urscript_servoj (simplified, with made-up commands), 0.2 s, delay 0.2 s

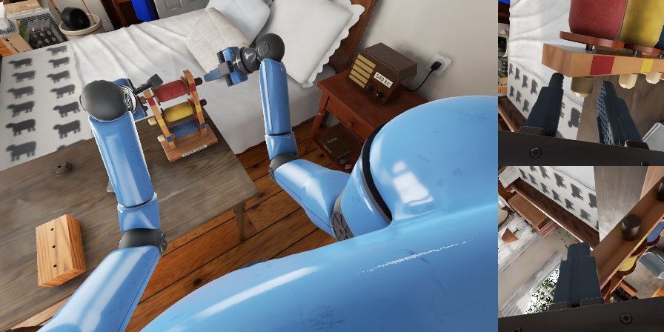R joints 17 36 103 48 -97 -99, 679 -231 246, 63 57 -53, -65 0 -76, 0. L joints -23 37 108 -7 -95 104, 672 -5 252, 75 -19 -63, -64 1 -76, 36. Torso joints 552. Base. Camera 91 -35 668, 47 -27 -84, -50 -86 0
right: servoj([0.3031, 0.6342, 1.7922, 0.8336, -1.6899, -1.7273])
right: rq_move(255)
left: servoj([-0.3972, 0.6523, 1.8839, -0.1171, -1.6571, 1.8070])
left: rq_move(156)
set_torso([0.552])
set_base([0.000, 0.000, 0.0000])

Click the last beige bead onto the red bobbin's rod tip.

right: servoj([0.3894, 0.6608, 1.7708, 0.8929, -1.7370, -1.7592])
right: rq_move(149)
left: servoj([-0.3534, 0.6430, 2.0611, -0.0857, -1.8212, 1.7682])
left: rq_move(91)
set_base([0.000, 0.000, 0.0003])
